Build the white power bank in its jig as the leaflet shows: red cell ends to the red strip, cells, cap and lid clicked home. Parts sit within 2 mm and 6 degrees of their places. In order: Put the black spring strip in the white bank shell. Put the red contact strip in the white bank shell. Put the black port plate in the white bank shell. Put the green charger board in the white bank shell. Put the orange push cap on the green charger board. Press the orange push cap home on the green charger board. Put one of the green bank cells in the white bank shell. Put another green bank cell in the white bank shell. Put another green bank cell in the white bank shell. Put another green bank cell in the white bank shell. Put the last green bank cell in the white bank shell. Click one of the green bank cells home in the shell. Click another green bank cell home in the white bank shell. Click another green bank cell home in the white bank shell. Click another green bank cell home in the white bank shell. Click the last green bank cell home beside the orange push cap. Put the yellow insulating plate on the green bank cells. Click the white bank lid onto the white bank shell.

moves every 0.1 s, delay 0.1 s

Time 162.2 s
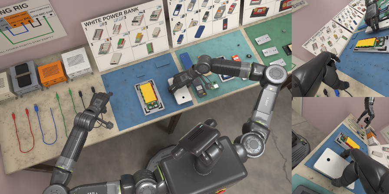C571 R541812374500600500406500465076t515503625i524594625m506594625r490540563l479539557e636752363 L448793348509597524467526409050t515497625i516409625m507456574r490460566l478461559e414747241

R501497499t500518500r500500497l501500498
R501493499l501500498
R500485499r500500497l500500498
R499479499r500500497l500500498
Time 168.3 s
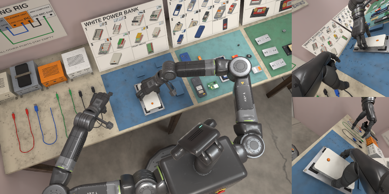C571 R500808364501600500406500466086t514497624i524597626m506597625r490543556l478542551e598747371 L448793349509597524467526409050t515497625i516409625m507456574r490460566l478461559e414747241

R511471504500506502500i500504500m500504500r500498507l501498506
R520468508500510503500i500500499m500499500l500499503
R532470512499515504500e541480494
R541477515499519506500i500500499r500500502l500500502e552482490
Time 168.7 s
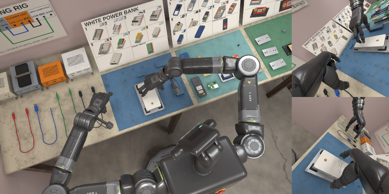C571 R507796367497600500402497479091t515493624i524598627m506601625r490541563l478540556e609740370 L448793348509597524467526409050t515497625i516409625m507456574r490460566l478461559e414747241

R548486519499523507500r500500502e558489486
R551493520499525508500e560493481
R553498520500526508500r500500502l500500502
R552499519501525507500
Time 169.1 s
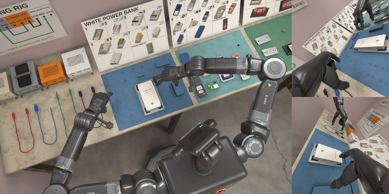C571 R529793377485599503403484517090t515493624i524596627m506600625r490541565l478540558e633737362 L448792348509597524467526409050t515497625i516409625m507456574r490460566l478461559e414747241

R550500518502524507500
R546500517502523506500l501499501
R537500513502518505500
R527499510502514504500
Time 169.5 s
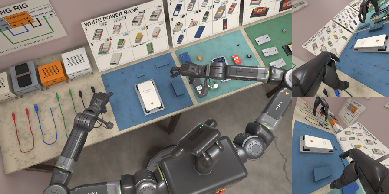C571 R544793383479597510412476541090t515493624i524596627m506600625r490541566l479539560e652741351 L448793348509597524467526409050t515497625i516409625m507456574r490460566l478461559e414747241

R517499506501508502500
R509499503501504500500
hold
R501500500500501500500
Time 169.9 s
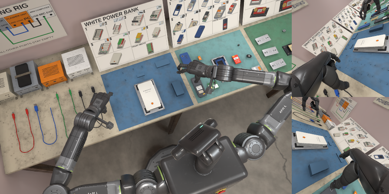C571 R549793385478597513416474548090t515493624i524596627m506600625r490541566l479539560e656743348 L448793348509597524467526409050t515497625i516409625m507456574r490460566l478461559e414747241

hold
hold
hold
hold
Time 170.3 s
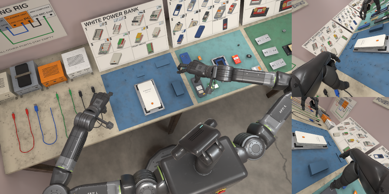C571 R549793385478597513416474548090t515493624i524596627m506600625r490541566l479539560e656743348 L448793349509597524467526409050t515497625i516409625m507456574r490460566l478461559e414747241

hold
hold
hold
hold
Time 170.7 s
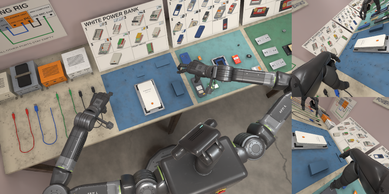C571 R549793385478597513416474548090t515493624i524596627m506600625r490541566l479539560e656743348 L448793349509597524467526409050t515497625i516409625m507456574r490460566l478461559e414747241

hold
hold
hold
hold
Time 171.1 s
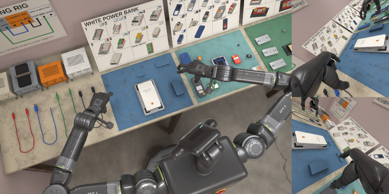C571 R549793385478597513416474548090t515493624i524596627m506600625r490541566l479539560e656743348 L448793349509597524467526409050t515497625i516409625m507456574r490460566l478461559e414747241

done
